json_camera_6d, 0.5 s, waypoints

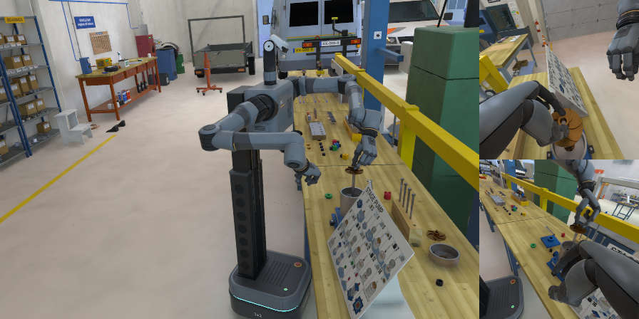R 262 92 1438, -11 70 70, 91 -21 35, 24, tips 17 26 124, 25 67 125, 6 67 125, -13 40 66. L 499 26 1511, -38 85 37, -12 -45 89, 7, tips 17 -29 123, 25 -61 125, 6 -45 63, -14 -43 56. Base. Camera 933, -7 -92 -38
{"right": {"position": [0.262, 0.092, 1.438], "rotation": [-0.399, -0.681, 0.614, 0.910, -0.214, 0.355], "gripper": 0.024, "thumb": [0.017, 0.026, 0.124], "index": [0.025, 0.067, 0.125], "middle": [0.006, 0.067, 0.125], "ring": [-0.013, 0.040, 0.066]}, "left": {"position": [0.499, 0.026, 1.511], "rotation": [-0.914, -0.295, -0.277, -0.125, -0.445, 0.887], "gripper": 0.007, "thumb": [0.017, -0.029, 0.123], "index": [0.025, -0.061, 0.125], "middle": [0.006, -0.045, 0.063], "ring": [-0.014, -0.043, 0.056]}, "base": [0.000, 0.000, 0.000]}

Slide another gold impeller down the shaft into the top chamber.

{"right": {"position": [0.261, 0.091, 1.439], "rotation": [-0.399, -0.680, 0.615, 0.910, -0.214, 0.354], "gripper": 0.025, "thumb": [0.017, 0.026, 0.124], "index": [0.025, 0.068, 0.125], "middle": [0.006, 0.068, 0.125], "ring": [-0.013, 0.040, 0.067]}, "left": {"position": [0.505, 0.100, 1.543], "rotation": [-0.915, -0.295, -0.277, -0.125, -0.445, 0.887], "gripper": 0.000, "thumb": [0.019, -0.037, 0.121], "index": [0.024, -0.053, 0.122], "middle": [0.006, -0.045, 0.063], "ring": [-0.014, -0.043, 0.056]}, "base": [0.000, 0.000, 0.000]}
